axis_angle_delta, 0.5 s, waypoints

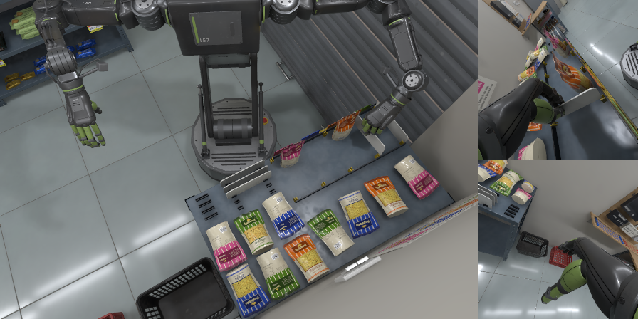R 401 -379 245, -1 1 -100, 98 19 -1, 96, tips 15 -12 123, 21 106 124, 4 106 125, -13 107 122, -28 104 102. L 356 525 84, 13 1 -99, -52 85 -6, 0, tips 14 -40 125, 23 -54 126, 6 -56 126, -10 -41 61, -22 -41 55. Base. Camera 915 100 1170, -39 -4 -92, 1 100 -4

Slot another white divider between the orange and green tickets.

right position: 0.0 0.0 0.0; thumb: 0.0 0.0 0.0; index: 0.0 0.0 0.0; middle: 0.0 0.0 0.0; ring: 0.0 0.0 0.0; little: 0.0 0.0 0.0
left position: -0.2 -0.2 -1.1; rotation: -0.40 0.88 -0.27 1.4; thumb: 0.1 -0.5 -0.1; index: 0.0 0.3 -0.1; middle: 0.0 0.3 -0.2; ring: 0.0 0.0 0.0; little: 0.0 0.0 0.0
base: 0.0 0.0 0.0
